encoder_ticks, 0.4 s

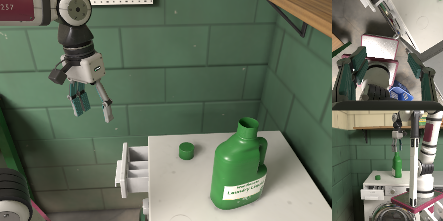R joints 19 -22 14 122 2 76 -16, 542 -7 1192, 4 -6 -100, 16 -98 6, 76. Torso joints 389. Camera 214 -530 1574, 63 56 -54, 66 -75 0
2263,1802,2208,3433,2072,2918,1870,76,389

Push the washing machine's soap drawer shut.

2215,1861,2315,3553,2046,2704,1922,45,389
